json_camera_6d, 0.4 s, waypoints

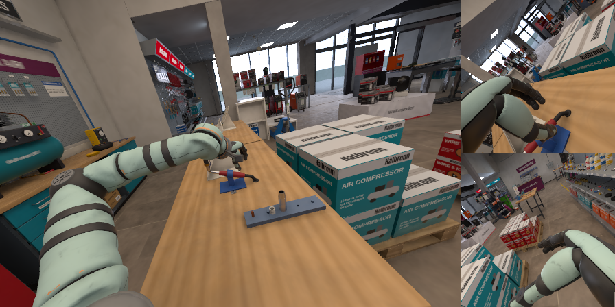R 360 63 -81, 20 -4 98, 98 2 -20, 81, tips 13 -10 103, 18 89 104, 3 90 105. L 38 32 542, 30 72 63, -36 69 -62, 35, tips 12 -15 105, 20 -63 106, 5 -63 105. Base. Head 47 12. Camera 438, -19 -91 -37
{"right": {"position": [0.360, 0.063, -0.081], "rotation": [0.012, -0.999, -0.045, 0.981, 0.021, -0.195], "gripper": 0.081, "thumb": [0.013, -0.010, 0.103], "index": [0.018, 0.089, 0.104], "middle": [0.003, 0.090, 0.105]}, "left": {"position": [0.038, 0.032, 0.542], "rotation": [0.882, 0.038, -0.469, -0.361, 0.694, -0.623], "gripper": 0.035, "thumb": [0.012, -0.015, 0.105], "index": [0.020, -0.063, 0.106], "middle": [0.005, -0.063, 0.105]}, "base": [0.000, 0.000, 0.000], "head": [0.823, 0.206]}

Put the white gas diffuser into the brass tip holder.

{"right": {"position": [0.361, 0.064, -0.080], "rotation": [0.012, -0.999, -0.046, 0.981, 0.021, -0.195], "gripper": 0.081, "thumb": [0.013, -0.010, 0.103], "index": [0.018, 0.089, 0.104], "middle": [0.003, 0.090, 0.105]}, "left": {"position": [0.124, 0.123, 0.511], "rotation": [0.933, -0.059, -0.355, -0.293, 0.450, -0.844], "gripper": 0.035, "thumb": [0.012, -0.016, 0.105], "index": [0.020, -0.063, 0.106], "middle": [0.005, -0.063, 0.106]}, "base": [0.000, 0.000, 0.000], "head": [0.823, 0.206]}
